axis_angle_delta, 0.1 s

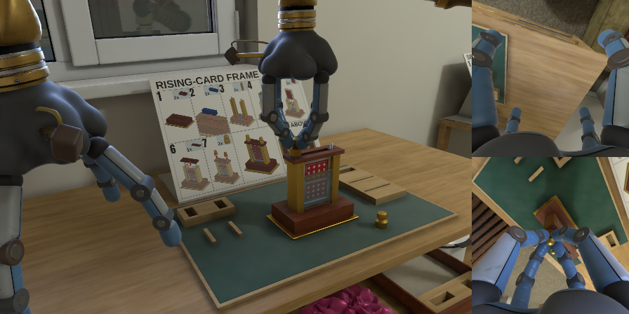R 616 -238 936, 0 0 -100, 3 -100 0, 13, tips 0 -16 178, 16 0 179, 0 17 179, -16 0 179. L 547 143 906, 1 -10 -100, -83 56 -7, 195, tips 0 110 179, 110 0 179, 0 -110 179, -110 0 179. Base. Camera 154 155 1127, 81 -47 -35, -52 -85 -5

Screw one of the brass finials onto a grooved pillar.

right position: 0.0 0.0 -0.1; rotation: -0.01 -0.02 -1.00 18.5; gripper: 0.0; thumb: 0.0 0.7 -0.4; index: -1.4 0.3 -0.8; middle: -0.1 -1.3 -0.7; ring: 1.4 0.0 -0.8
left position: 0.0 0.0 0.0
base: 0.0 0.0 0.0
